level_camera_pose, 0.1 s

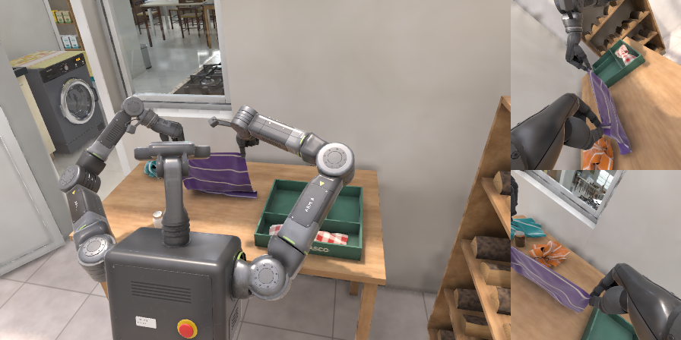R -82 612 1086, -11 99 11, 12 -10 99, 0, tips 13 41 125, 17 50 125, 7 45 63, -10 43 56, -22 41 51. L -323 616 1136, 12 98 13, -99 11 8, 0, tips 16 -40 123, 17 -54 124, 7 -45 63, -10 -43 56, -22 -42 51. Base. Camera 1605, -3 53 85, 100 6 0
R480653522489599511512490599000t500500500i500500500m500500500r500500500l500500500 L419654534512598513401511508000t500500500i500500500m500500500r500500500l500500500 B500500500

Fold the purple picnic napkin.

R479657517489599509512493599000t504524491i504477489m499500500 L418658529510599511401509509000t501483493i502515494m500500501
